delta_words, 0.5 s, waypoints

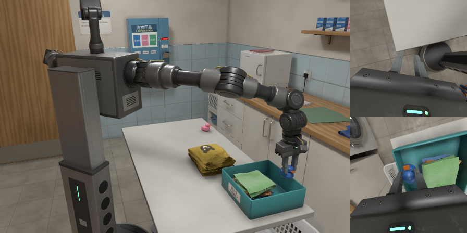R 447 579 964, 6 100 2, -95 6 -30, 30. L -422 552 1760, 48 88 -3, -13 4 -99, 30. Base. Camera 1533, -1 34 94, 100 2 0

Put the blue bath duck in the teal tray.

R right 3 down 48 close 5 L right 0 B500500500
